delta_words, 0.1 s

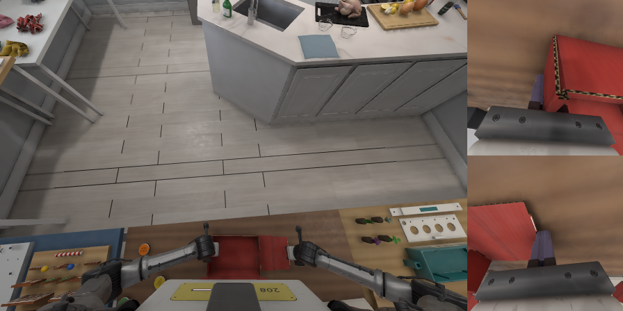R 287 907 -169, -10 98 -15, 99 10 -1, 0. L -116 888 -160, 0 97 -25, 100 0 -1, 9. Base. Head 0 69. Camera 923, 0 93 36, 100 0 0

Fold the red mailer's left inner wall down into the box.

R up 3 ccw 2 tipleft 9 L right 1 down 4 near 2 tipnear 1 close 1 B500500500
